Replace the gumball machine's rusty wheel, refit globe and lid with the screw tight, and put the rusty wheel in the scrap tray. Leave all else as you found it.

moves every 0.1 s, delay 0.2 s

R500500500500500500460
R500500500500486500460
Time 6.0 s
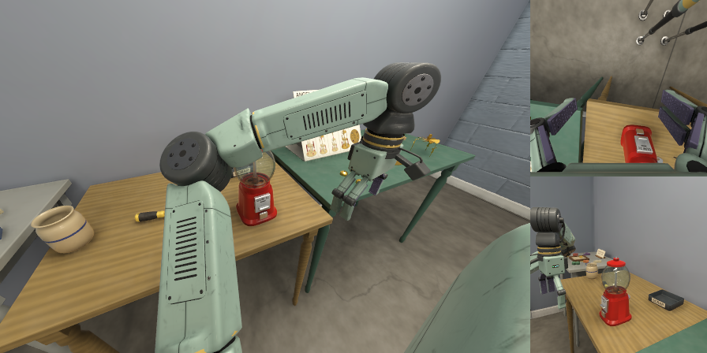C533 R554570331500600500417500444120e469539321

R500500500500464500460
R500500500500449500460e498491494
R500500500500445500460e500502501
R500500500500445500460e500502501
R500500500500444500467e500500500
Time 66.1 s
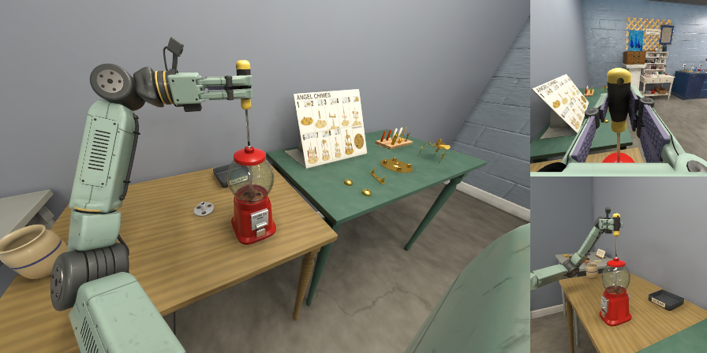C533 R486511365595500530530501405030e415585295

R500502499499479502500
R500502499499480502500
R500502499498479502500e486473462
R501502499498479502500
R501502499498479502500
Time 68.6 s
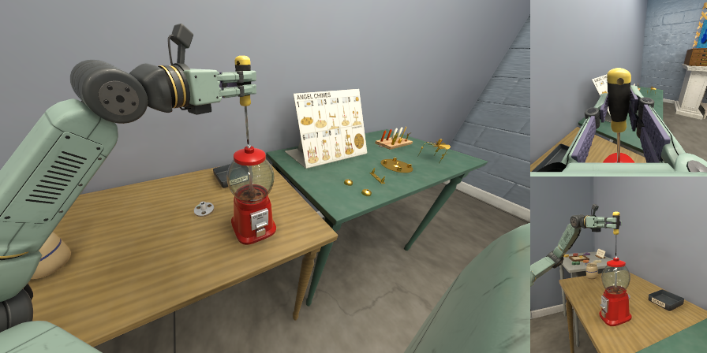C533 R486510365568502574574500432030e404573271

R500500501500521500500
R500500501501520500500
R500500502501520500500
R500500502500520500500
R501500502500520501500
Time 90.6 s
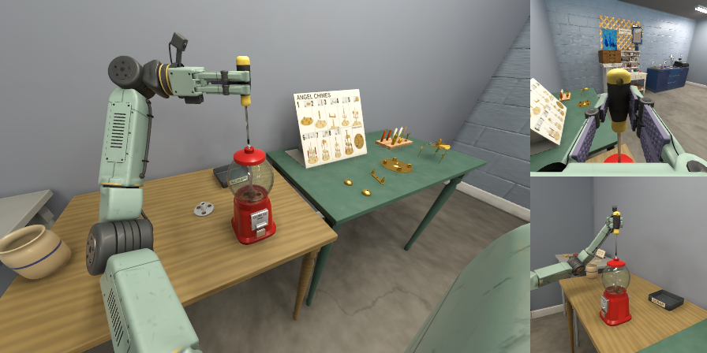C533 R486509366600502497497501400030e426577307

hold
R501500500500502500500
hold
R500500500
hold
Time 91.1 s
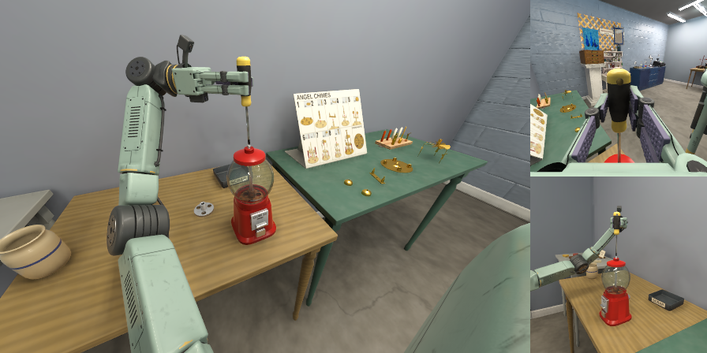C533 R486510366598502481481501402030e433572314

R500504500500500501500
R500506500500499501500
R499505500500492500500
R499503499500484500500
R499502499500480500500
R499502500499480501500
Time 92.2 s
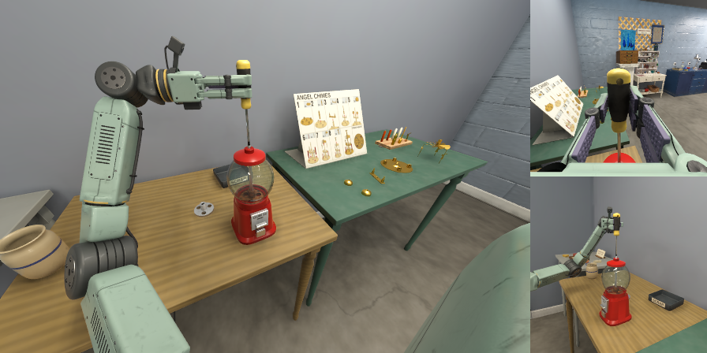C533 R486511365597501523523502403030e418584299

R500502499499480501500
R500502499499479501500
R500502499499479502500
R501502499498480502500e485475462
R500502500498480501500
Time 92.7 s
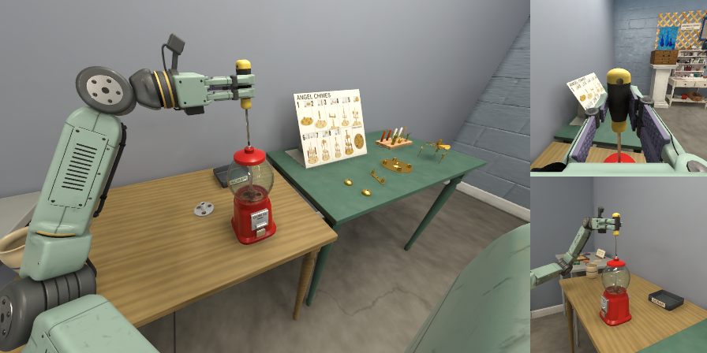C533 R486511365582500557557502418030e408583282

R500502499498479501500
R501502499498479502500e496452455
R502502499498479502500
R501502499498479501500e508450467
R501502499498479501500
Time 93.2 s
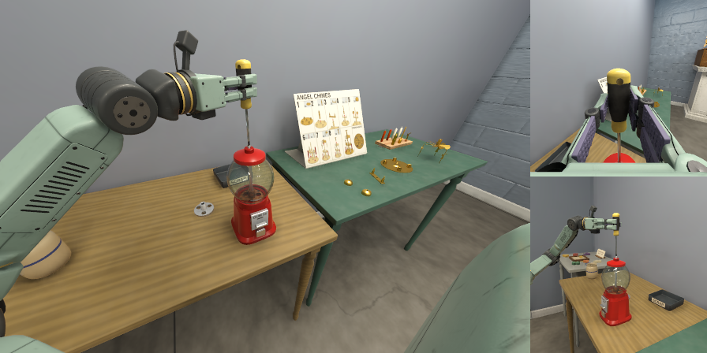C533 R487511364556500583583501444030e403565261

R501503500498479501500
R501503500497479501500e512473508
R501502500498481500500e510485522
R500498500498491500500
R499495500498503500500
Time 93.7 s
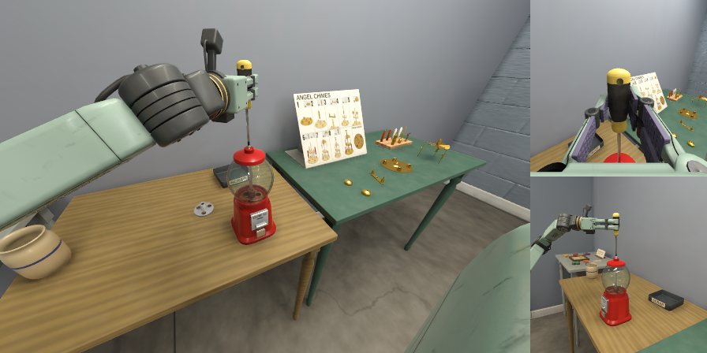C533 R487511364522501598598502478030e408546254

R498494499499513500500
R498496499500518500500
R499499501500520500500
R499499501500520500500
R499499501501521499500
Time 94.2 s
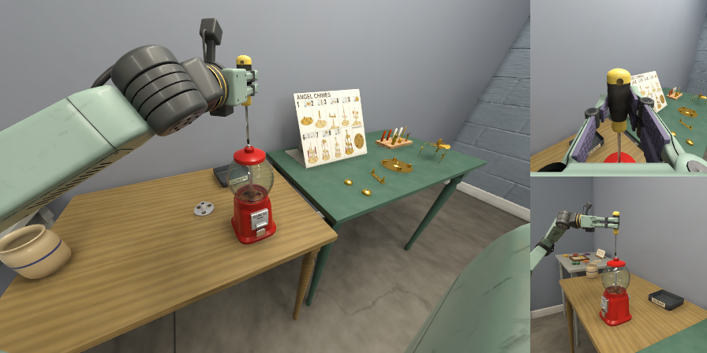C533 R487509364529503596596502471030e406550257

R498500501501521499500e497542530
R499500501500520500500
R500500501500520501500
R500500501501520501500
R500501501501520500500
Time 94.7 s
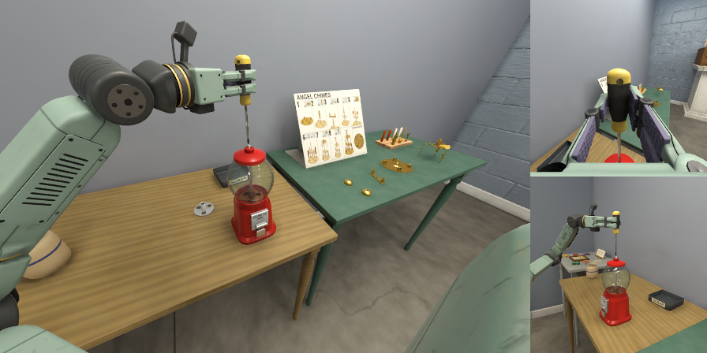C533 R486509364562502578578501438030e404570268

R500501501500521500500
R500500502500520500500
R500500502500520500500
R500500501500520500500
R500500501500520500500
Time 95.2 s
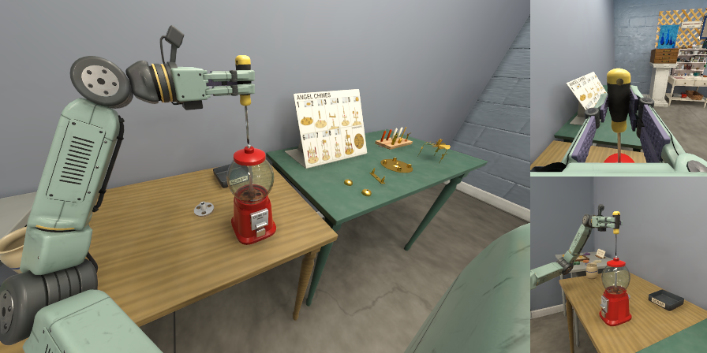C533 R486509365586502550550501414030e411582287

R500500502500520500500
R501500502500520500500
R501500501500520501500
R501500501500520501500
R501500501500519500500
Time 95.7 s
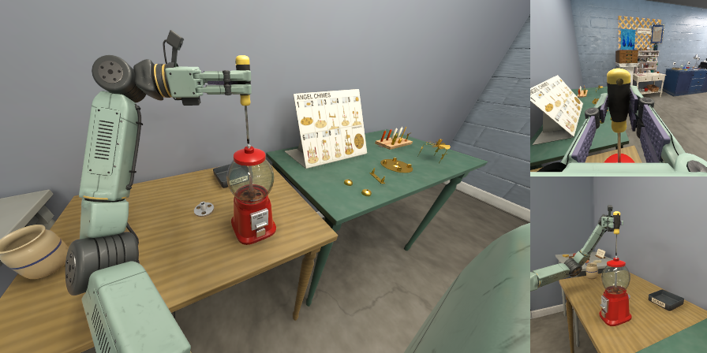C533 R486509366599502515515501401030e421581302

R502500501500516500500
R501501500500512500500
R501501500500507500500
hold
hold
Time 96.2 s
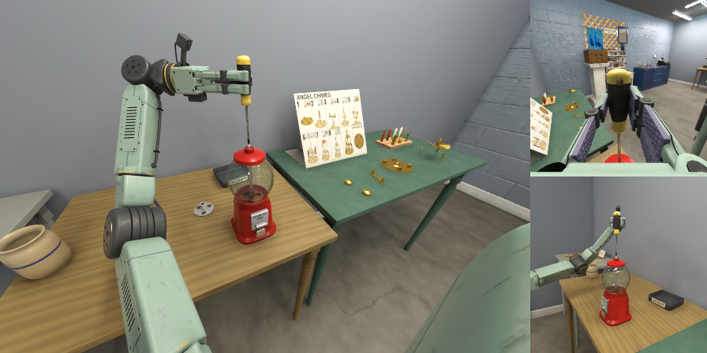C533 R486509366599502484484502401030e433573313

hold
R500504500
R500507501500499500500
R499505500500492500500
R499502499500484500500
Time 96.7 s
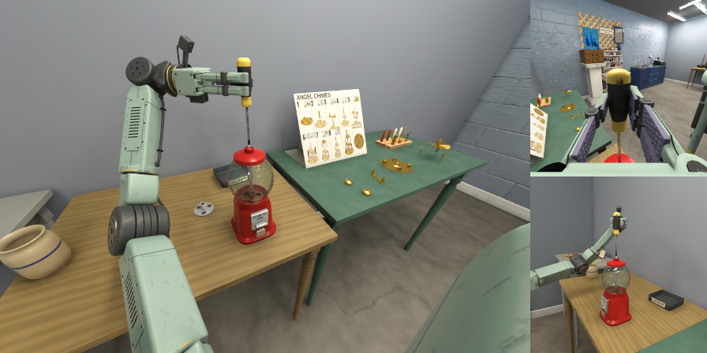C533 R486511366598502482482502402030e433573314

R499502499500480500500
R499502500499480501500
R500502500499480501500
R500502499499480501500
R500502499500479501500
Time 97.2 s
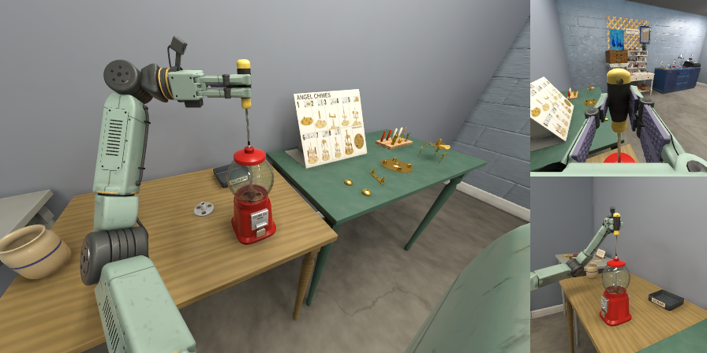C533 R486511366599502511511502401030e423581305

R500502499499479501500
R500502500499479501500
R500502499499480502500
R500502499499480502500e483490469
R500502499499480501500
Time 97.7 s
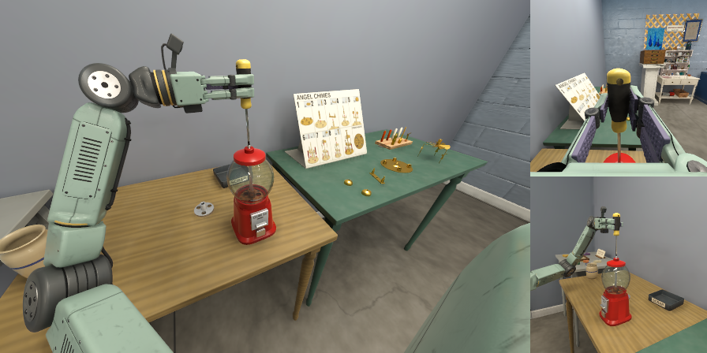C533 R486511365588501547547502412030e412585290

R500502499499479501500
R501502499499480502500
R501502499498479502500
R501502500498479501500
R501502499498479501500e500453462
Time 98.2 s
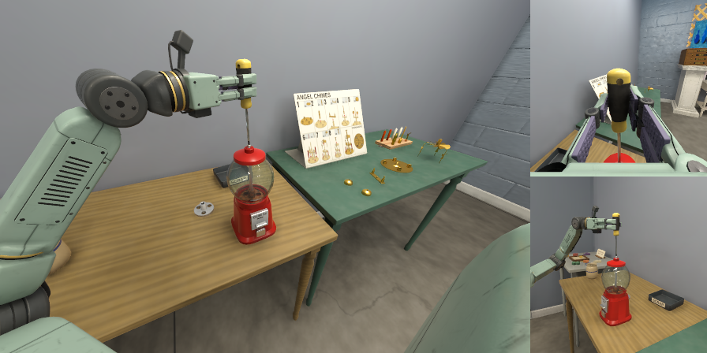C533 R487511365565501576576502435030e404576272

R501502499498479501500
R501502499498480501500
R501503499498480501500
R501503500497479501500e514465500
R501502500497480501500e514473513
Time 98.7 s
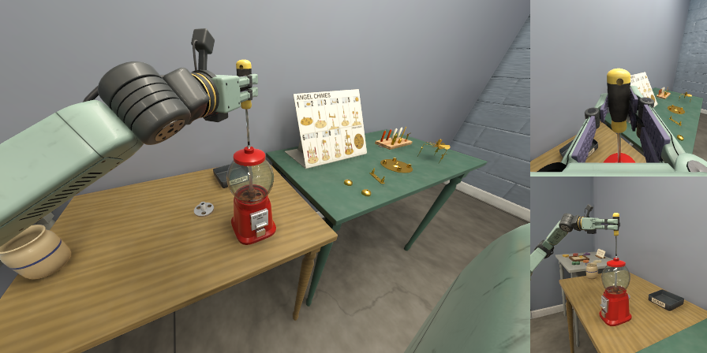C533 R487511364533501594594502467030e405554255

R501502500498487500500
hold
hold
hold
R500501500499500500500
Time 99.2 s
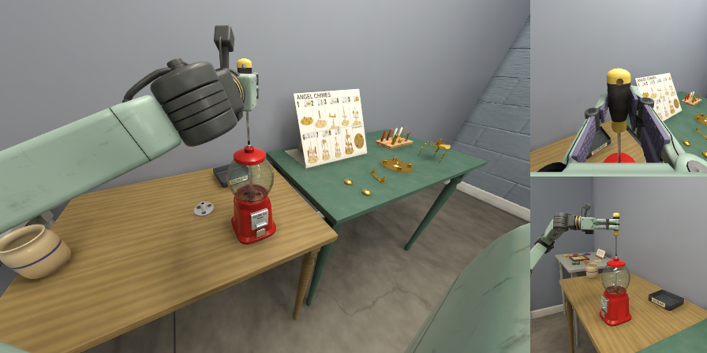C533 R488511364511501599599501489030e410543258

R500499500500500500500
R500497500499500500500e500502506
R500495499499501500500e499506509
R499495499499508500500e493517505
R499497500499515500500
R497499501500519500500
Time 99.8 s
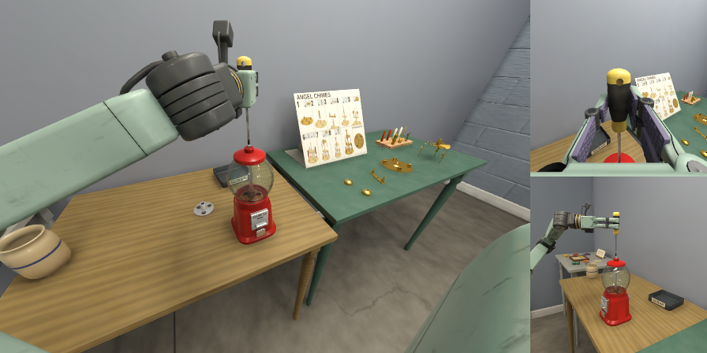C533 R488509364513503599599502487030e409544260

R498500501501520500500
R499500501501520500500
R499499501500519500500
R499500501500519500500
R499500501500520500500
